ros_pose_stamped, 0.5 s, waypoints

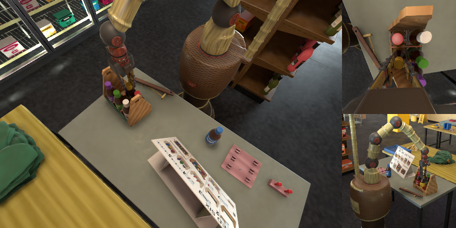R 523 -202 175, 0 0 -100, 99 -14 0, 30. Base. Camera 795 222 812, -39 -22 -89, -60 79 6
pose: {position: {x: 0.5233, y: -0.2015, z: 0.1754}, orientation: {x: -0.755, y: -0.656, z: 0.000, w: 0.001}}
gripper: {position: 0.0296}
base: {forward: 0.0000, left: 0.0000, turn_left: 0.000}

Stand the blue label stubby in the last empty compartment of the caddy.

pose: {position: {x: 0.5226, y: -0.2007, z: 0.1754}, orientation: {x: -0.755, y: -0.656, z: 0.001, w: 0.002}}
gripper: {position: 0.0457}
base: {forward: 0.0000, left: -0.0001, turn_left: 0.000}
